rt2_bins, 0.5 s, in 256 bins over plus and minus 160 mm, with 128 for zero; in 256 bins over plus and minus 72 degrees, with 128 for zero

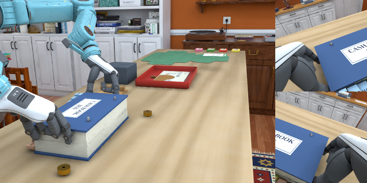R 490 -138 51, -1 45 -89, 100 -5 -3, 41, tips 8 10 124, 12 88 124, 6 44 73. L 494 126 54, -2 -46 -89, -100 -2 3, 41, tips 8 -10 124, 12 -88 125, 6 -44 72. Base. Camera 835 -639 309, -27 92 -27, 96 28 -2

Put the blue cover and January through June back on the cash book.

0 130 117 128 128 128 128 137 127 125 128 127 131 128 128 128 129 130 139 129 128 128 128 137 128 131 128 128 125 128 128 128 129 128 128 128
